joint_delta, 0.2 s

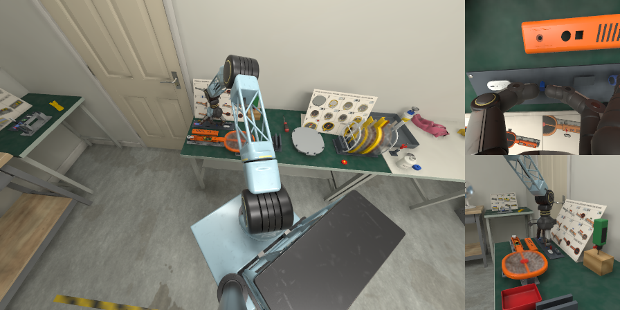R joints 26 63 16 74 -23 46 -46, 833 -237 26, -2 -2 -100, 73 69 -3, 9, tips 0 -18 158, 30 125 157, 0 14 160, -30 122 159. Torso joints 572. Camera 0 163 913, 47 -32 -82, -55 -83 0

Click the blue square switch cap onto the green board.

R500500500501499498499491t500505500i500500500m500495500r500503497
